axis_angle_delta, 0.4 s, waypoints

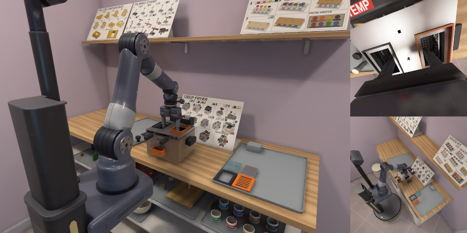R 478 48 150, 0 -1 -100, 8 -100 0, 78. Base. Camera -376 -580 563, 78 55 -31, 57 -82 0

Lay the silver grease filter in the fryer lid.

position: 0.0 0.0 2.3
base: 0.0 0.0 0.0
